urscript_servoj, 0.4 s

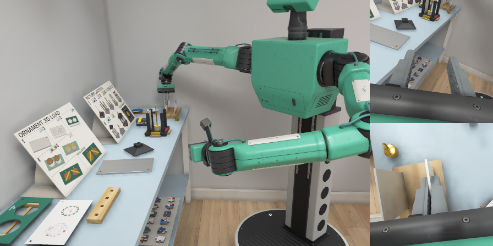R joints 105 73 124 43 61 90 -156, 177 -893 95, 32 37 -87, 75 -66 0, 2. L joints 75 39 -88 80 -19 65 -95, 609 60 231, -30 -93 -20, -95 31 1, 47. Torso joints 639. Base. Camera 1156 821 637, -52 -79 -33, -83 56 -5
servoj([1.8245, 1.2706, 2.1692, 0.7429, 1.0661, 1.5638, -2.7172]) # right
rq_move(250) # right
servoj([1.3091, 0.6771, -1.5305, 1.3975, -0.3274, 1.1337, -1.6506]) # left
rq_move(147) # left
set_torso([0.639])
set_base([0.000, 0.000, 0.0000])

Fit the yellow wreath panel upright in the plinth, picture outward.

servoj([1.9325, 1.2083, 1.9804, 0.8208, 1.1342, 1.6119, -2.7345]) # right
rq_move(255) # right
servoj([1.3085, 0.6774, -1.5302, 1.3964, -0.3270, 1.1350, -1.6516]) # left
set_base([0.000, 0.000, 0.0005])
